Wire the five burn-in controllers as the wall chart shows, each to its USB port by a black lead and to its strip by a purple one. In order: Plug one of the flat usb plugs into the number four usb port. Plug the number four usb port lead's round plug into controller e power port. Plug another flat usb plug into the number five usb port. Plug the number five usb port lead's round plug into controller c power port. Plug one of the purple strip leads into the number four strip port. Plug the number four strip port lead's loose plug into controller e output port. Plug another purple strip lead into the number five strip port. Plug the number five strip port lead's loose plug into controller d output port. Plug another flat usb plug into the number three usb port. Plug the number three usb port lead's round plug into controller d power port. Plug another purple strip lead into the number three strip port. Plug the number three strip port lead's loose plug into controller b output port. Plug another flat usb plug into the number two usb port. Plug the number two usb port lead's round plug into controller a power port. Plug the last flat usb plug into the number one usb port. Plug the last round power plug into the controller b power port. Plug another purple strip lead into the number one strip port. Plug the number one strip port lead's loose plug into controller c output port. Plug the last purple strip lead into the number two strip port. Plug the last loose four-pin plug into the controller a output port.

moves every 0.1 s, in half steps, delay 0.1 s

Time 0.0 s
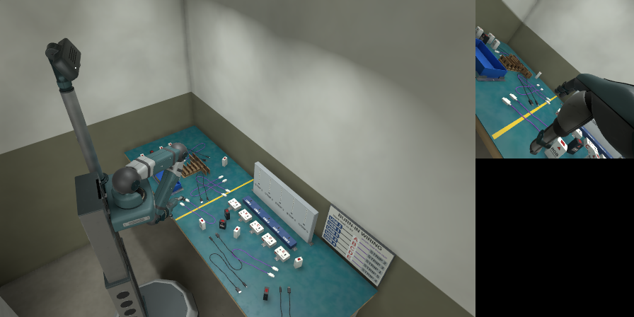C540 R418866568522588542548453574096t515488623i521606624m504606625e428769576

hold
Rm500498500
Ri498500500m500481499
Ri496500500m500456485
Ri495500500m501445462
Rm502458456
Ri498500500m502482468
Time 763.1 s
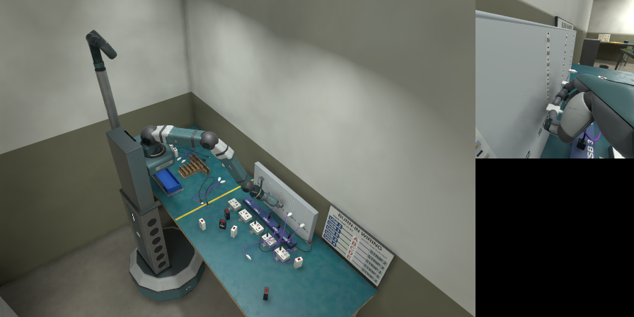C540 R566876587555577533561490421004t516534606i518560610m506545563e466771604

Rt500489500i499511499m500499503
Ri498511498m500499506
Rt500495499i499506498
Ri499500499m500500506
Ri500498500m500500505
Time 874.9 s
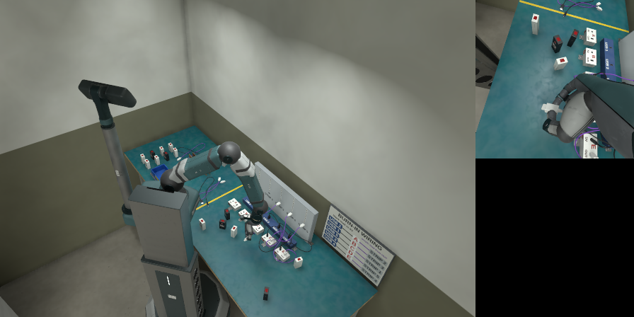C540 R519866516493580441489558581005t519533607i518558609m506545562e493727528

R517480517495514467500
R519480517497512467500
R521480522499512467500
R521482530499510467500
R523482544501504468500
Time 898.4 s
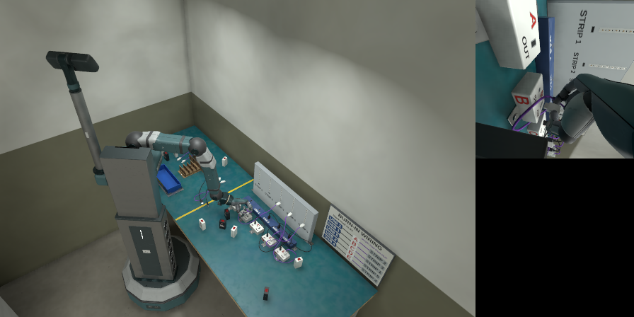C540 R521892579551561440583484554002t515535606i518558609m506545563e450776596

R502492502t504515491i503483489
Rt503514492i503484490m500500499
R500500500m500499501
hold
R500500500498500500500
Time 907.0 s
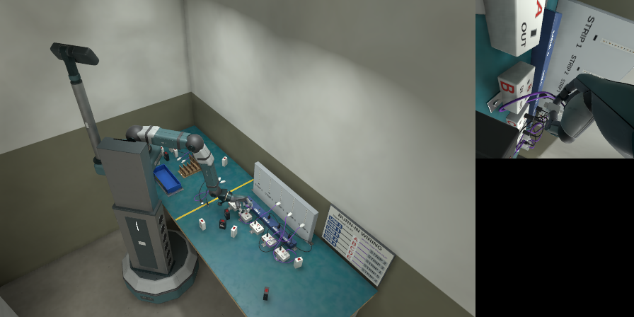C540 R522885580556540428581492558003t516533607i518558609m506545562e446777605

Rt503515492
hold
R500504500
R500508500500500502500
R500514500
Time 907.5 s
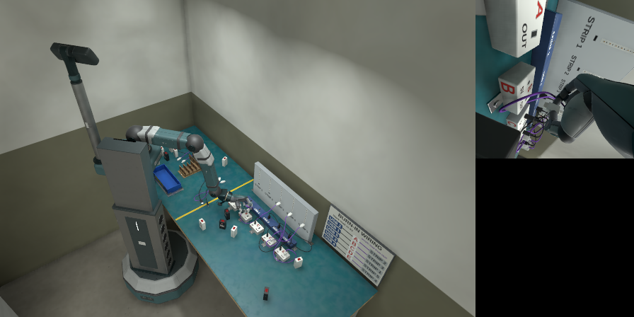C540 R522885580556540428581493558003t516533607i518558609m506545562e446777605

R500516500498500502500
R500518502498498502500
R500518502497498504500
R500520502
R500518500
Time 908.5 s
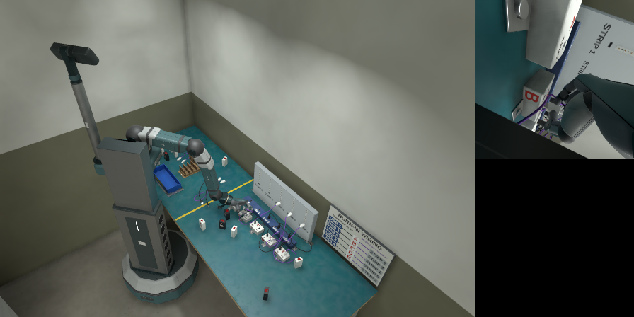C540 R522893580556540427580497560003t516533607i518558609m506545562e446785605

R498510500
R498512500t503518490i504482488
R498512500t504520488i504480486
R498514500t505523486i505477484
R498514498t506525484i506476482
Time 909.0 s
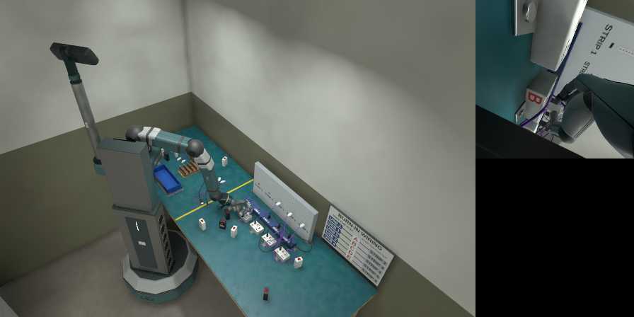C540 R522894580556540427580496560003t514534606i519558609m506545562e446786605

Rt507527482i506474479
R496512499t507528481i506473478
Ri507473478
hold
hold
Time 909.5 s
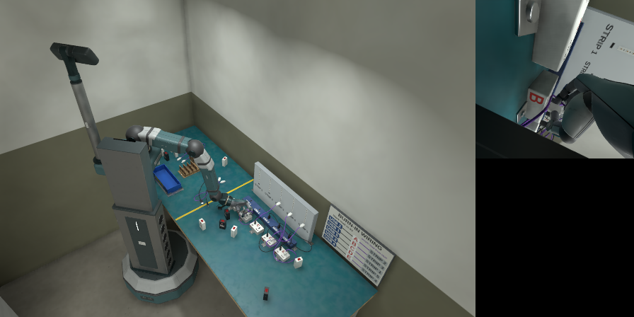C540 R522895580556540427580496559002t514535606i518558609m506545562e445787605

R498514500
R496516499
R496520499
R496522501
R494522501
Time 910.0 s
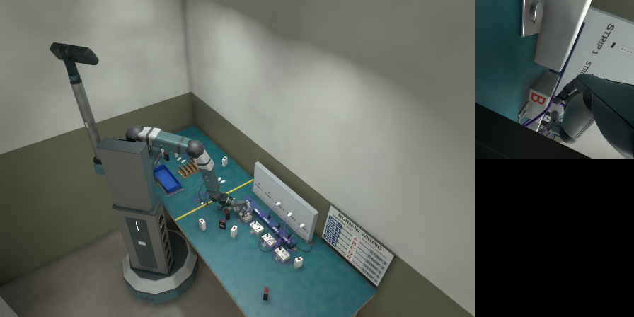C540 R522896579556540427580496559002t513535606i518558609m506545562e445788605

R494520501
R494520501
hold
R494514501
R493510503
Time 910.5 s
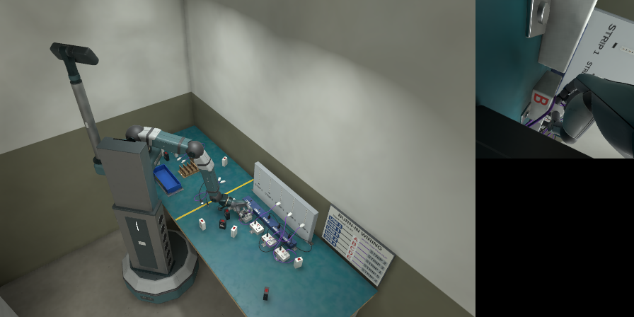C540 R522896579556540427581496559002t512535606i518559609m506545562e445788605

R493506503
R495504503
hold
hold
R496510501
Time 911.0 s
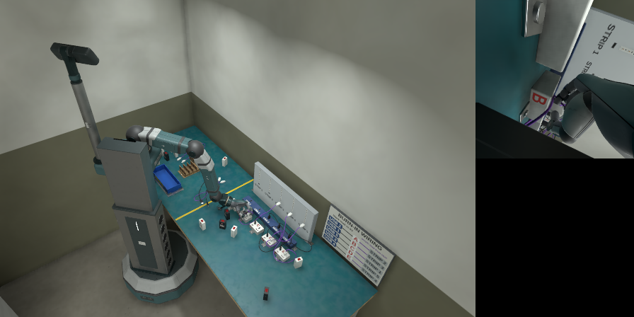C540 R522896579556540427580496559002t513535606i518559609m506545562e445787605

R496512501
R494514501
R494518501
R493522503
R493522503
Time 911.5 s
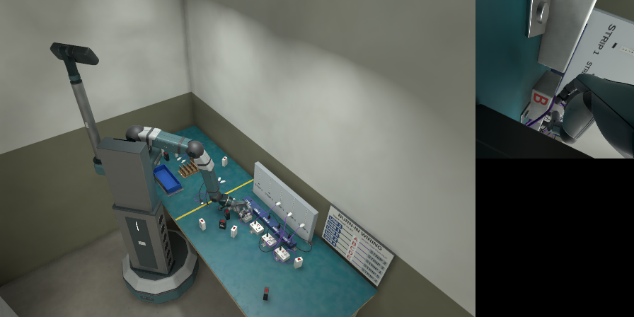C540 R522896579556539427580496559002t512535606i518559609m506545562e445789605

R493522503
hold
R493516503
R493512503
R493508503
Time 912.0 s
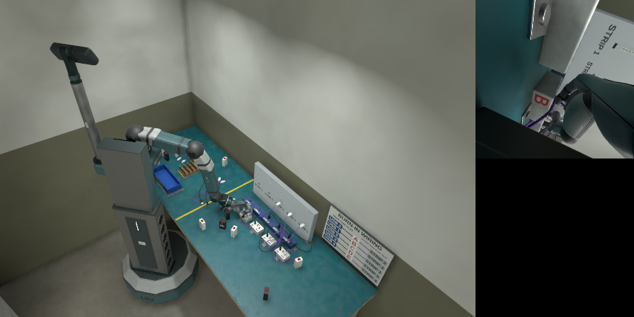C540 R522896579556540427580496559002t511536606i518559609m506545562e445788605

R495506503
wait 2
R495510503
R495512503
R495516503
R495520503
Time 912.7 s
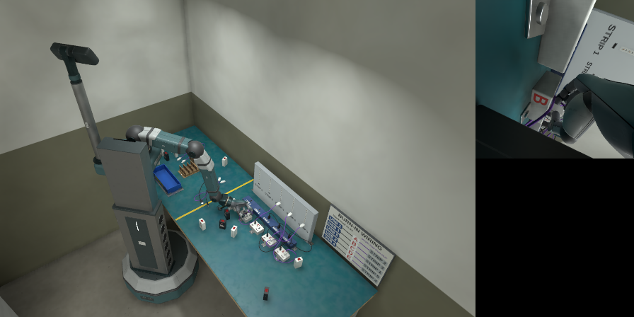C540 R522896579556540427580496559002t512535606i518559609m506545562e445788605

R493522503
R493522503
hold
hold
R494514501
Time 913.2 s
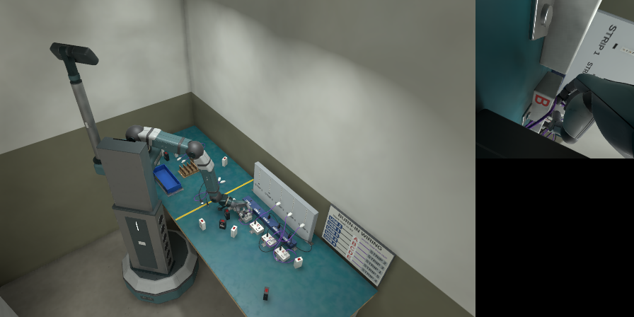C540 R522897580556540427580496559000t510537605i518559608m506545562e445789605

R494508501
R494506501
R494504501
R494504501
hold
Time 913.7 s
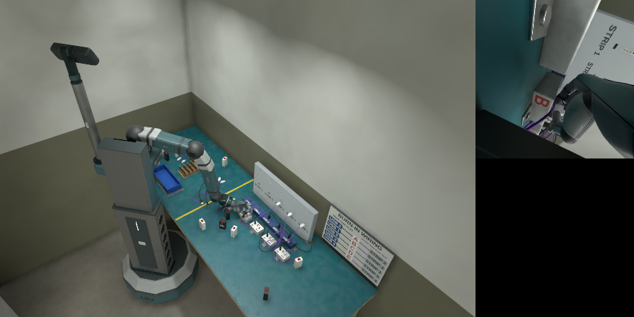C540 R522897580556540427580496559001t511536605i518559609m506545562e445789605

hold
Rt509523485i506475482m500500501
Rt508511494i503488491m500499505
Rt505494500i499505498m500499507
Rt505489502i499511499m500497509
Rt504487502i496512499m500499508
Rt502490502i497510500m500500505
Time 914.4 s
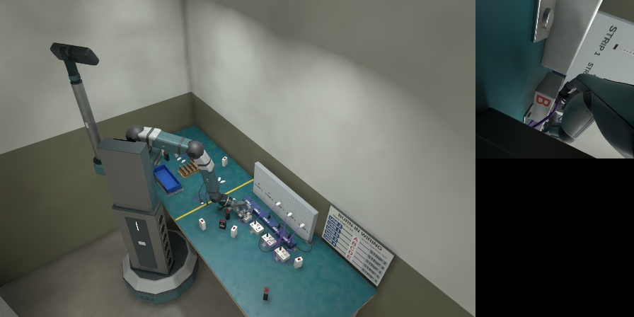C540 R522897580556540427580497559013t516527606i518568607m506542572e445789605

Rt501495500i497507500
Rt502497500
hold
Rt502499500i499500500
R495500503i499498500
R490496511500498500500t502500500
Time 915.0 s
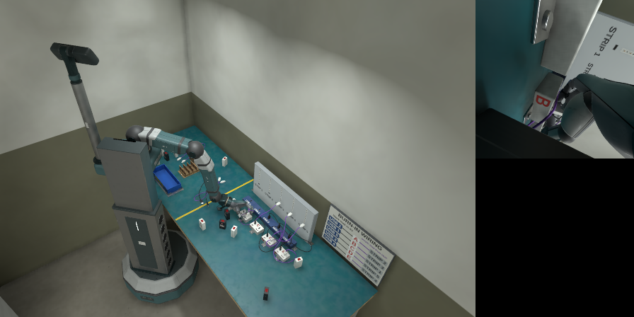C540 R522897580556540427580497560022t516522606i516574607m506543574e445788605

R485492518i499497500
R484488522500496500500
R484486522t499501500i500498500
R485488520500498500500
R488492514500498500500t499501500
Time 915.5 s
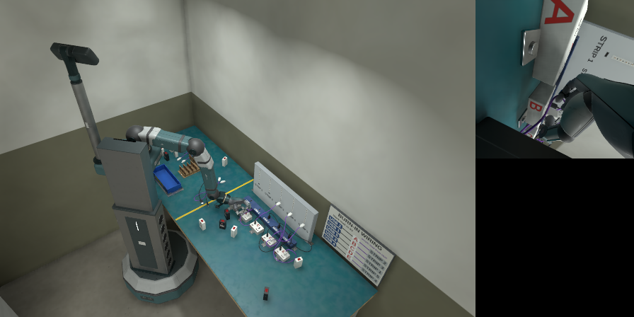C540 R518894585557540429579497562020t518523606i517571608m506543574e446784608

hold
hold
hold
R500488500
R500474500
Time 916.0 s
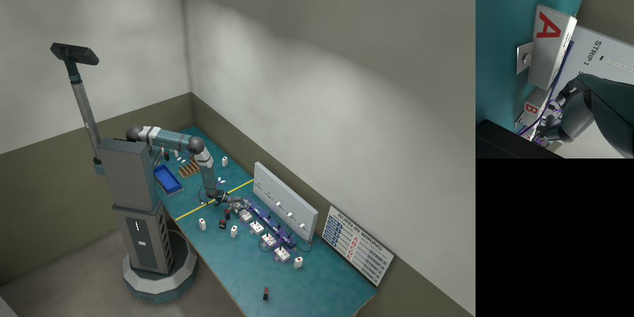C540 R517894586558540429578497562019t517523606i517570608m506543574e446782608

R500452500
R500432500
R500412500
R500400498
R500394498
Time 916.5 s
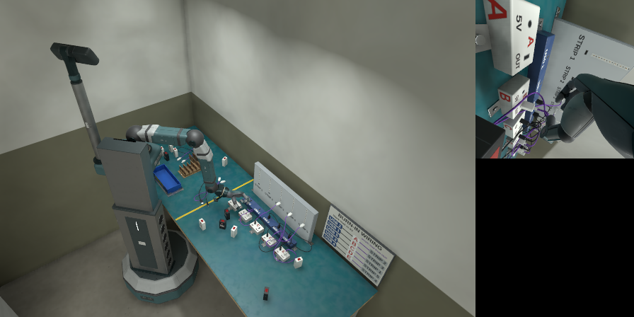C540 R517877587558540429578497562019t517523606i517570608m506543574e445764608

R500392498
R500396498
R500404500504502503500
R502416502509502508500
R505430507514504511500
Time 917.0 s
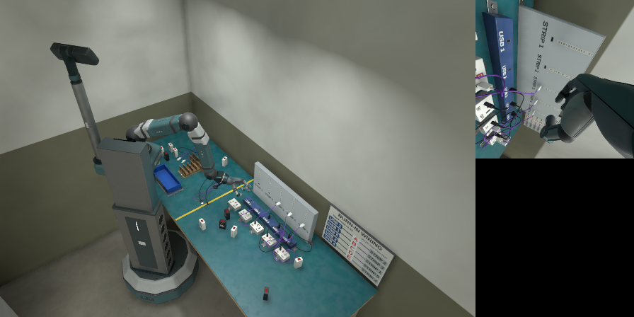C540 R517850587557542430578497562019t517523606i517570608m506543574e436739610

R508448511520506515500
R510460516525506518500
R511466518527508521500
R509468518527510523500
R510472516523510520500
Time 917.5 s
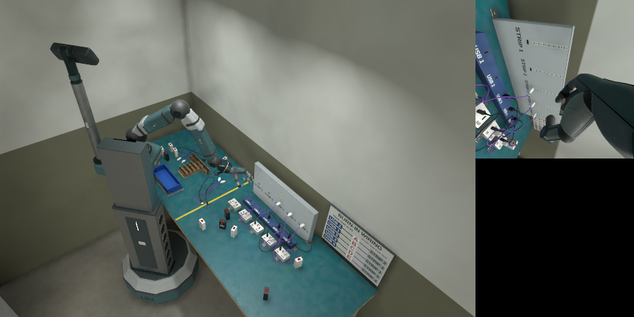C540 R518839591545564438582497557019t517523606i517570608m506543574e428726613

R508476515519508517500
R506484511514506512500
R503490509509504508500
hold
R502498502
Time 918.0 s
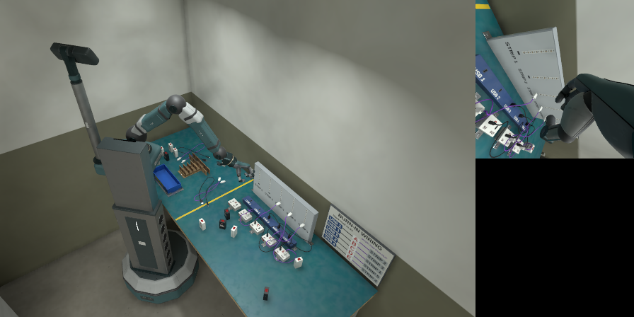C540 R519835594533576445586500551019t517523606i517570608m506543574e425723615

hold
R500500500
B499500500
B490500500
B475500501
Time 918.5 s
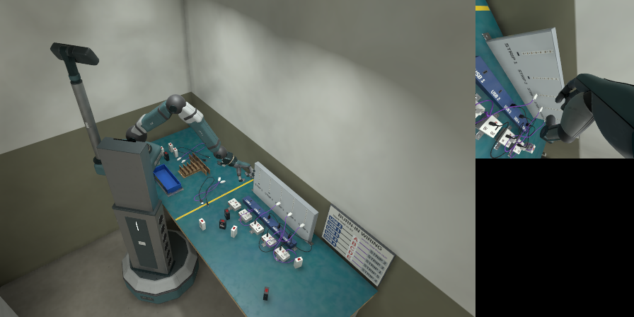C540 R519835594533576445586500551019t517523606i517570608m506543574e425723613

R499500494502500500500 B460500501
B452500501
B453500500
B462500500
R501500506 B477500500
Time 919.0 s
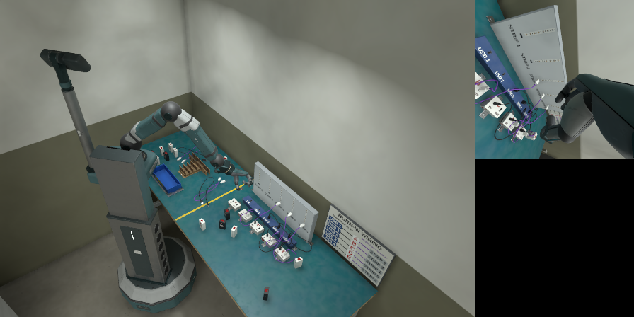C540 R515835573533577445586500551019t517523606i517570608m506543574e421723592

hold
hold
hold
hold
hold
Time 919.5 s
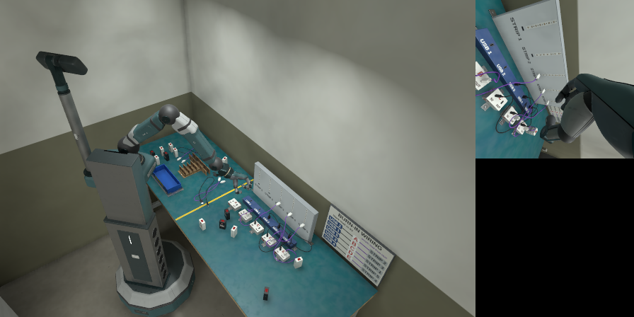C540 R515835570533577445586500551019t517523606i517570608m506543574e420723590

R501508508500498500500
R503520519500496500500
R505538529498494498500
R508554540498492498500
R508568552498490498500
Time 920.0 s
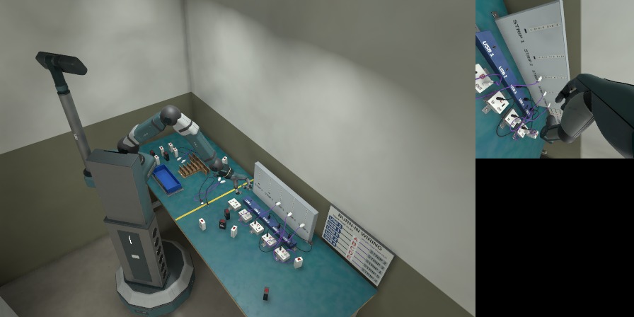C540 R515840574536576446584499554019t517523606i517570608m506543574e424727592

R507576556498488498500
R504578547498490498500
R502576535498492498500
R502572523
R500570512
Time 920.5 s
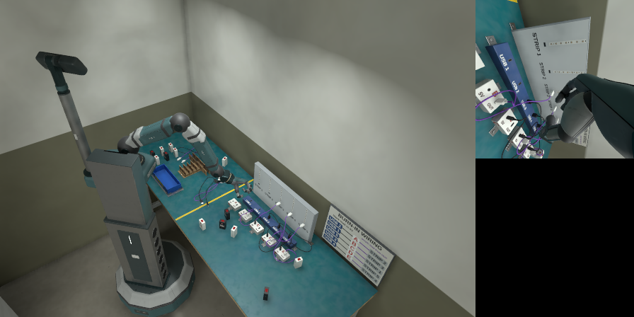C540 R517860585541575447579499561019t517523606i517570608m506543574e434742596

R499568506
R500568502
R500568502
R500566502
R500560502
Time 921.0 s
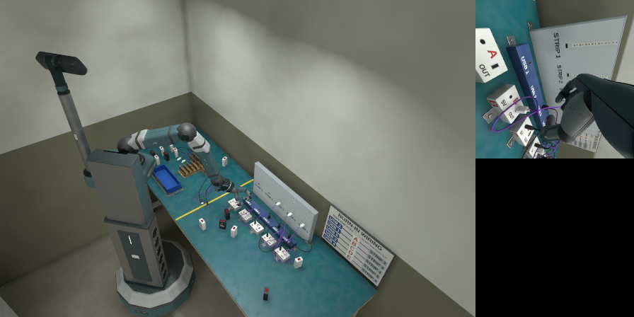C540 R517878586541575448579499561019t517523606i517570608m506543574e440757595

R498552502
R498536502
R500522502
R502510500
R500504500
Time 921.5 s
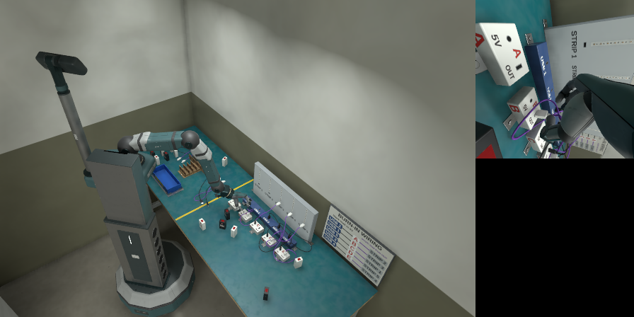C540 R517888586541575448579499561019t517523606i517570608m506543574e442765595

hold
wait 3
R500498502
hold
hold
hold
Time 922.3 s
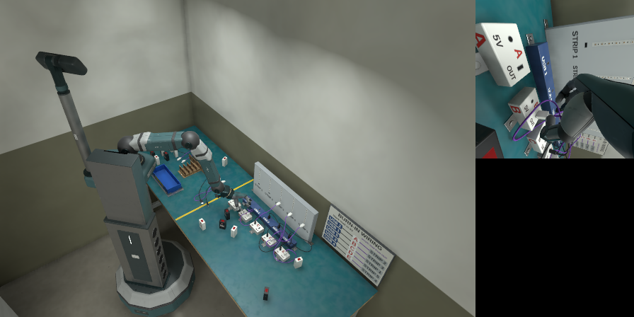C540 R517888586541575448579499561019t517523606i517570608m506543574e442765596

R502502498
R503506494
R506512491
R510514489500502500500
R510516487
R510516487500502500500
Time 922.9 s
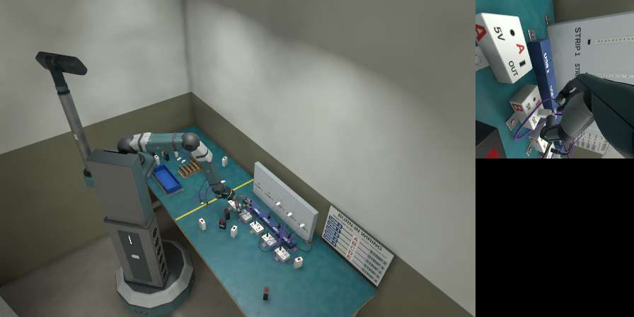C540 R519891584541575447580499560019t517523606i517570608m506543574e442768594

R510516487
R508516487500502500500
R506512489
R505508493500502498500
hold
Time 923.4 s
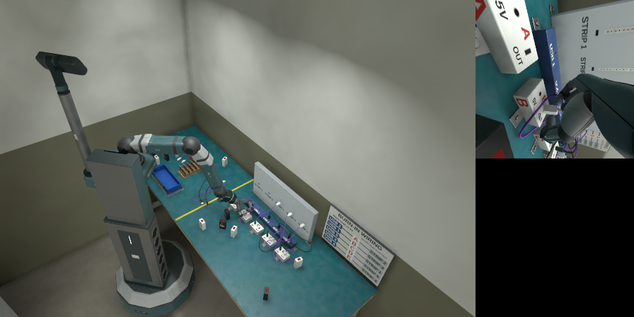C540 R521894581540574446581499559019t517523606i517570608m506543574e443772593

R500500498500500500500
R500500500
hold
Rt500504500i500495500
hold
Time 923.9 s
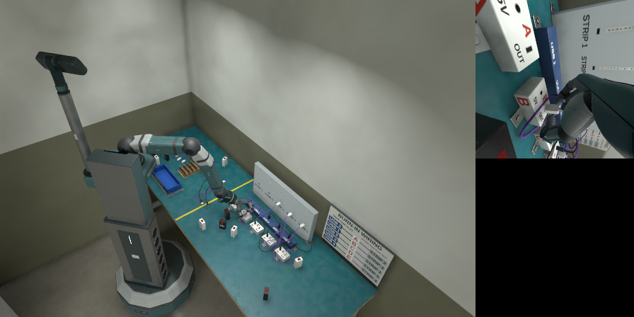C540 R521895581540574446581499559018t517524606i517569608m506543574e443773593

Rt500504500i500495500
Ri500495500
Rt500502500i500495500
Rt501502500i501495500
Rt500503500i500500499
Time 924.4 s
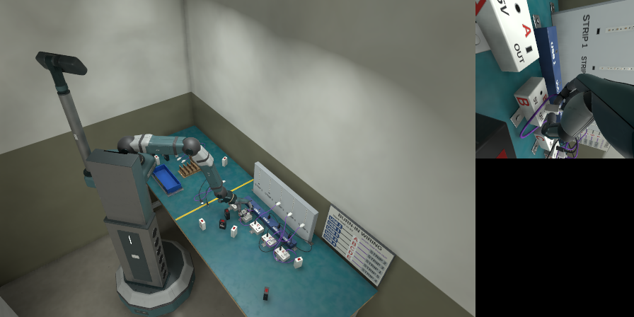C540 R521895581540574446581499559009t517529606i518562608m506543574e443773593

Rt500503500i500501500
Rt500504500
Rt500504500
hold
Rt500503500
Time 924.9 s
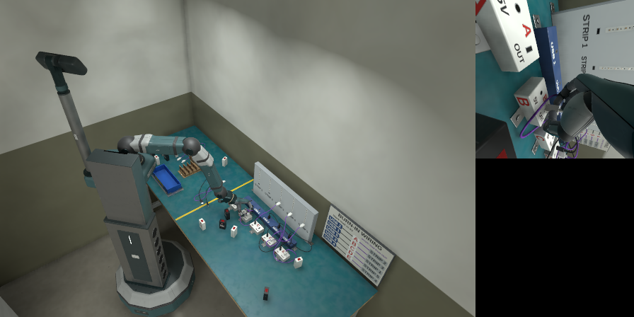C540 R521895581540574446581499559005t517534607i518563608m506543574e443773593

Rt501503498i501494498
Rt502513492i503484492m500500497
Rt503521485i505478485
Rt503523485i505478485m500500497
R500500500m500500497
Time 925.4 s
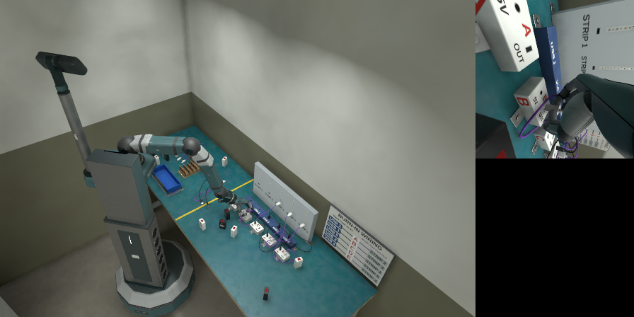C540 R521895581540574446581499559003t518534606i518561608m506544571e443773593

Rt502520487i504480488m500500497
Rt502519488i504482489m500500497
Rt502522486i504479487m500500497
Rt502519488i504481488m500500497
Rt502522485i504479486m500500497
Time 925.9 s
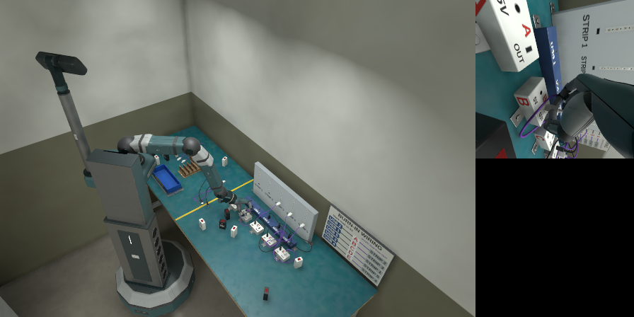C540 R521895581540574446581499559003t518535607i518561608m506544567e443773593

Rt502518488i504482488m500500497
Rt501517490i503483490m500500497
Rt502515491i503485491m500501498
Rt502517489i504483490
Rt502519488i503482488
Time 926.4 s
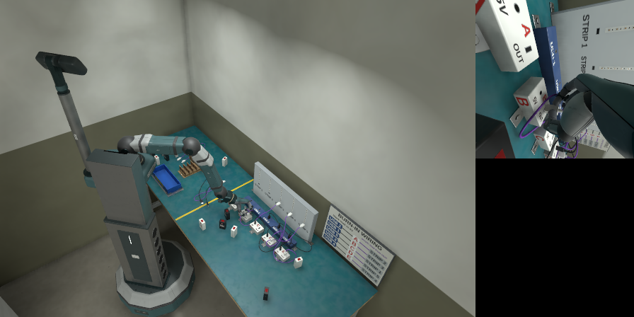C540 R521895581540574446581499559004t518534607i518561608m506544563e443773593

Rt503521486i505480487m500501500
Rt503523485i505479486
Rt503525482i505477483
Rt503527480i506475481
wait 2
R500504500i506474481
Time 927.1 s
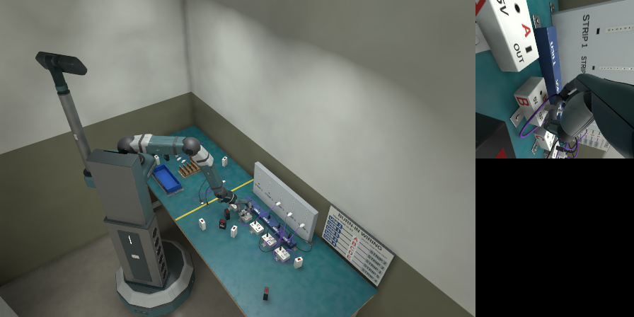C540 R521895581540574446581499559004t518535607i518561608m506545563e443773593

R500506500
R500508498
R500512498
R498516498
R498518498
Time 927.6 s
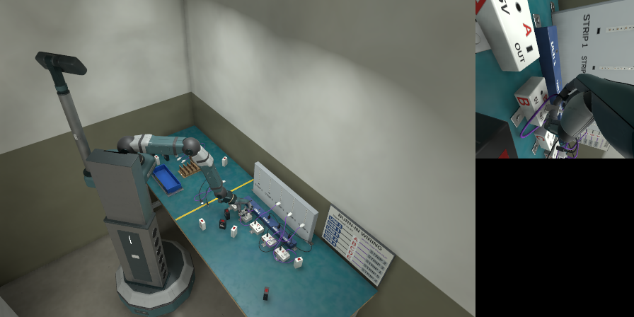C540 R521895581540574446581498559003t517535607i518561609m506545563e443774593

R496520497
R496522497
R498524498
R496524497
hold
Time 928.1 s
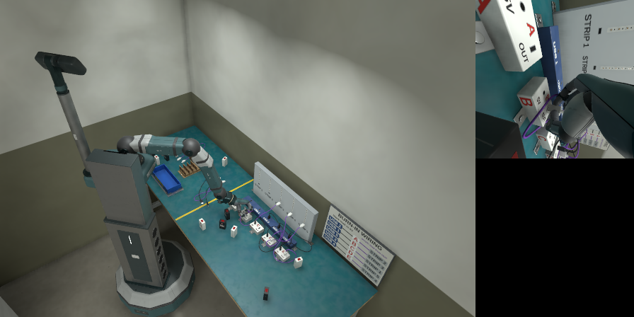C540 R521896581541574446581498559003t514535606i518562609m506545563e443775593

R498520498
R498516498
R498512498
R498508498
R498506498
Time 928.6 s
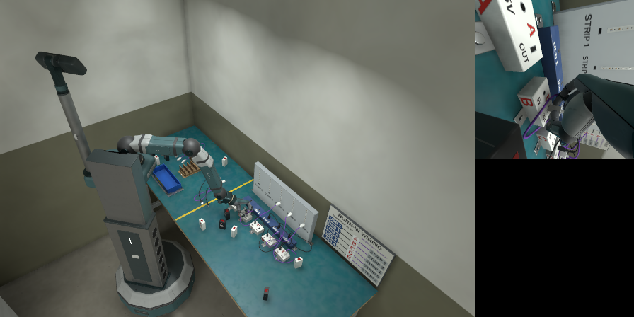C540 R521896581541574446581498559003t514535606i518562609m506545563e443774593

hold
hold
R500510498
R498512498
R498516498
R498520498
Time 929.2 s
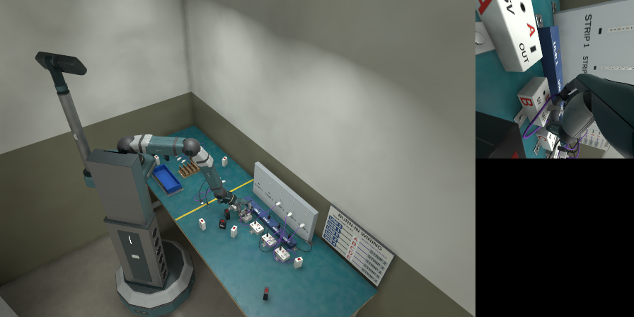C540 R521896581541574446581498559003t515535606i518562609m506545563e443775593

R498522500
R496524499
hold
R498524498
R498516498
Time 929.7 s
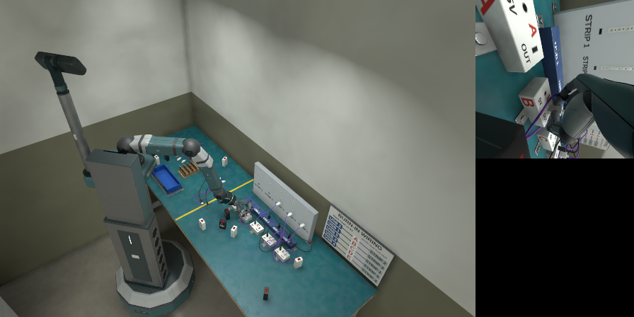C540 R521897581541574446581498559003t513535605i518562609m506545563e443776593

R498510498
R500506498
R500504498
hold
hold
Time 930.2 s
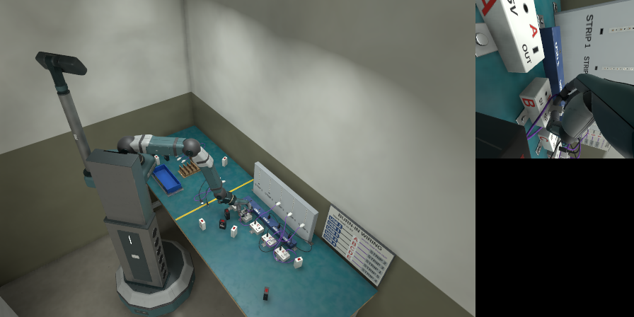C540 R521897581540574446581498559003t514535606i518561609m506545563e443775593

R498506498
R498508498
R498512498
R498516498
R498518498
R498520498
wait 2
R498516498
